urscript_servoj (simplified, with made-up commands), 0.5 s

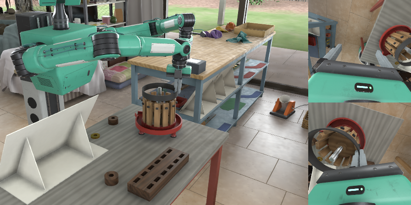R joints 107 -3 -108 66 -66 81 -41, 630 115 227, -1 -1 -100, 96 27 -1, 3. L joints 97 62 -79 102 97 -106 41, 559 378 304, 0 -1 -100, 0 -100 1, 110. Torso joints 581. Base. Camera 1111 -1149 768, -39 82 -41, 90 44 2
right: servoj([1.8651, -0.0561, -1.8818, 1.1496, -1.1588, 1.4154, -0.7217])
right: rq_move(248)
left: servoj([1.6921, 1.0852, -1.3758, 1.7771, 1.6936, -1.8437, 0.7154])
left: rq_move(0)
set_torso([0.581])
set_base([0.000, 0.000, 0.0000])

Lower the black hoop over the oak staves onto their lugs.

right: servoj([1.8397, -0.0570, -1.8912, 1.1532, -1.1639, 1.4074, -0.7194])
right: rq_move(255)
left: servoj([1.6921, 1.0857, -1.3757, 1.7780, 1.6937, -1.8436, 0.7157])
set_base([0.000, 0.000, -0.0005])
